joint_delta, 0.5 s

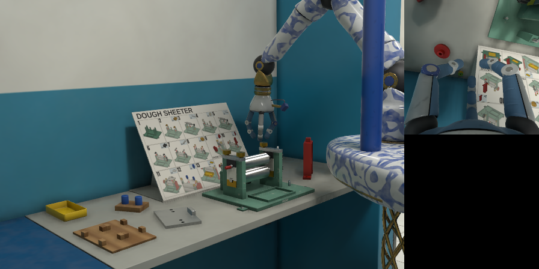R joints -30 33 10 105 -10 38 -56, 442 289 150, 8 4 -100, -21 98 2, 36, tips 0 -26 146, 22 13 146, -22 13 146. Torso joints 588. Base. Camera -1121 775 407, 97 -17 -15, -18 -98 -3

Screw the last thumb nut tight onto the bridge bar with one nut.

R628727603236419552065501t500500500i500500500m500500500 B500500500
